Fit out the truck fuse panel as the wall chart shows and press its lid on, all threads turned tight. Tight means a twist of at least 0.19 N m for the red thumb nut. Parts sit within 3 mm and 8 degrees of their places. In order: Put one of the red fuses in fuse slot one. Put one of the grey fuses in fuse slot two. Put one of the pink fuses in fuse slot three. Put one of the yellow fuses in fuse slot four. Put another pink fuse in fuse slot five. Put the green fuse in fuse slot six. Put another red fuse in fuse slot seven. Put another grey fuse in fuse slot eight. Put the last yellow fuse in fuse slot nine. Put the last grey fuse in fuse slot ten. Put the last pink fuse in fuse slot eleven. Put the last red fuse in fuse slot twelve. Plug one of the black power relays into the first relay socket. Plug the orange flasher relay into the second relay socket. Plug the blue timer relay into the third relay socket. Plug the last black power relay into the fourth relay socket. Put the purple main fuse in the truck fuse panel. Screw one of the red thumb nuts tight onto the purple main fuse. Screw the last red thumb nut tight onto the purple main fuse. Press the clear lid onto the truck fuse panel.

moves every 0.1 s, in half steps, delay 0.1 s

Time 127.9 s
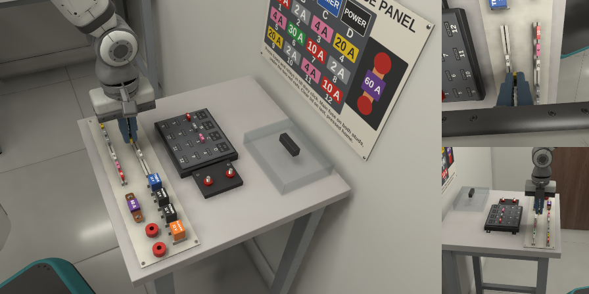C547 R464643390500600500410500457005e421507365

R615500498
R613500497501500497500
R606500497
R595502497
R570508498
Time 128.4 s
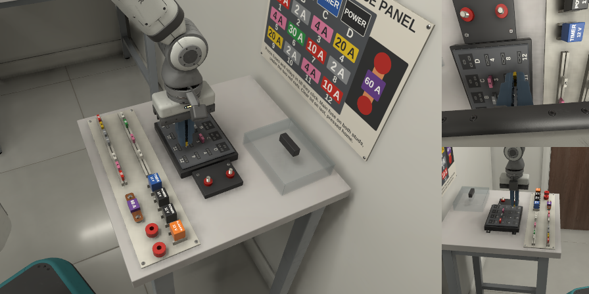C547 R492643389501600500410501457005e435516365

R542514499
R517510500
hold
hold
hold
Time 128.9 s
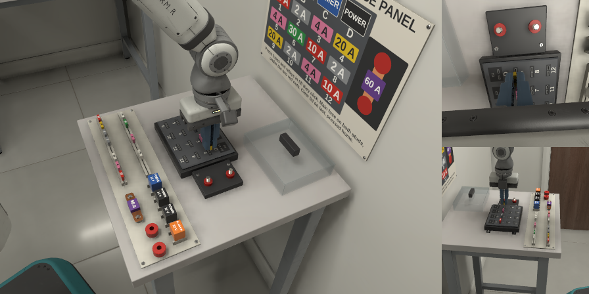C547 R500645388501600500410501457005e438520365

hold
R500508500
R500518500
R500524500
R499522498
R500522500
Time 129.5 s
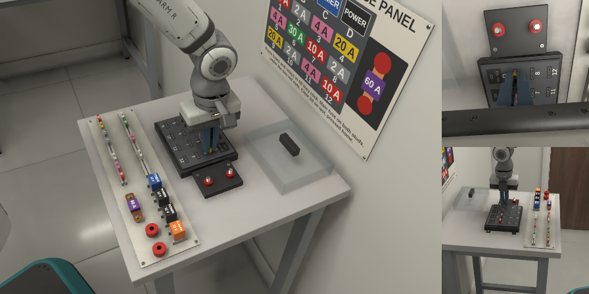C547 R500648388501600500410501457005e440521366

R500522500
R500512500
R500498500
R500496500
hold
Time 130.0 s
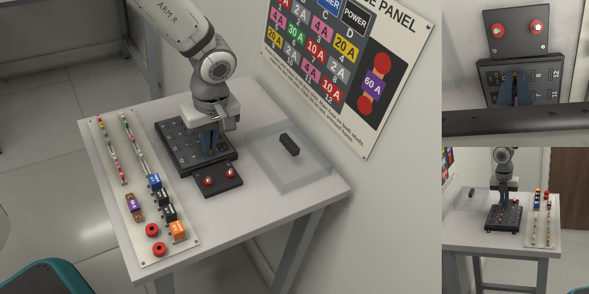C547 R500649388501600500410501457005e440521366

hold
R500498500500500500511
hold
hold
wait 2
R500496500
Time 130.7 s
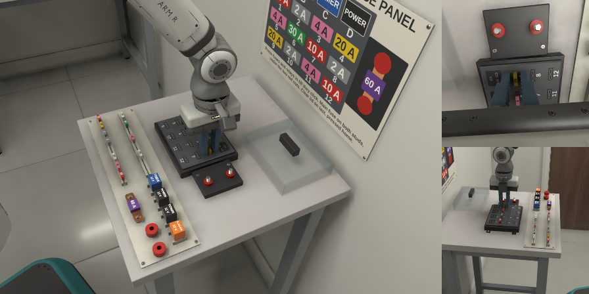C547 R500649388501600500410501457016e440521366

R500484500
R494472500
R466470507
R433478515
R405490522
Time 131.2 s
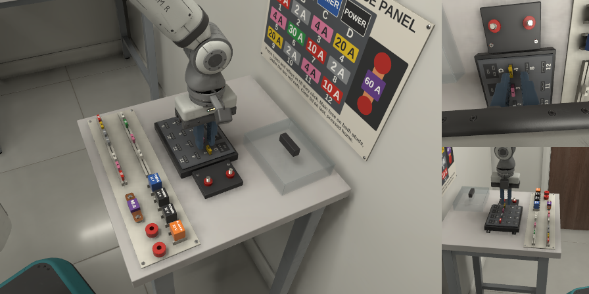C547 R494644390501600500410501457016e434516366

R395498524
R392502525
R392500525
R397500523
R409502520
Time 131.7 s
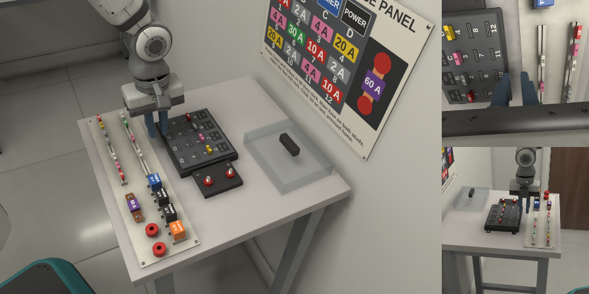C547 R467644396502600500410502457016e421508369

R435510515
R461516509
R483514505
hold
hold
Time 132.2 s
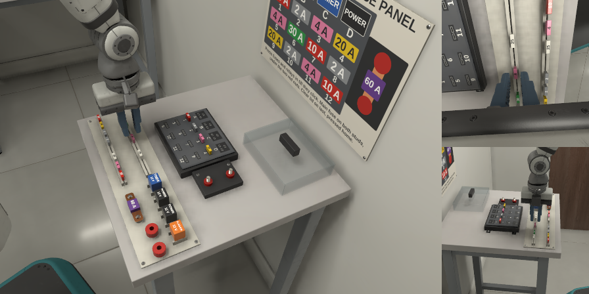C547 R457646399501600500410501457016e417507371

hold
R500510500
R500522500
R500530500
R500528500500500500485
R500518500
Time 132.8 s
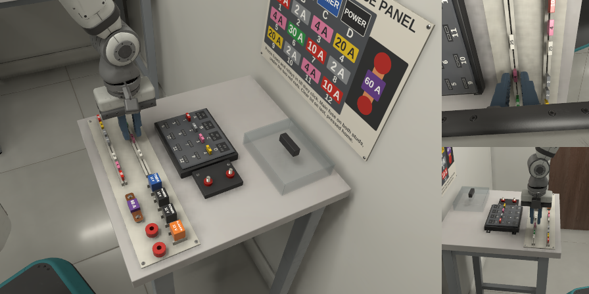C547 R457651399501600500410501457016e421510374

R500508500
hold
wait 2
R500500500
R500488500
R503472501
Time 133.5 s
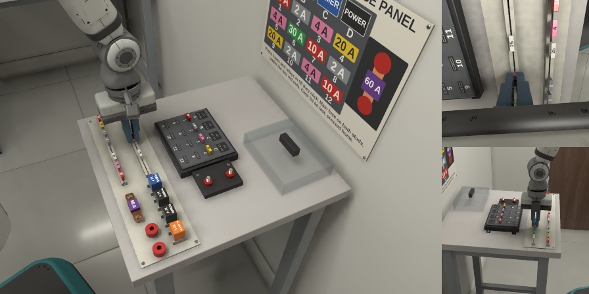C547 R457652399501600500410501457005e421510374

R516456509
R535452519
R562468534
R584486545
R589500547
